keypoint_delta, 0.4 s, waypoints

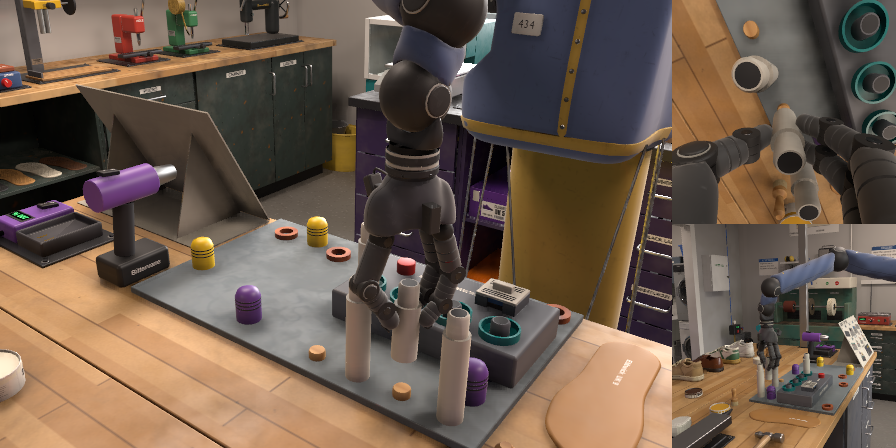R 85 412 693, 0 100 0, 89 0 46, 21, tips 0 -22 175, 15 21 177, -15 21 177. Base. Camera 1428, 0 39 92, 100 0 0

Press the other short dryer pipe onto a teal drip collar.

R507446559514501510488500496t500526488i500479492m500478492 B500500500
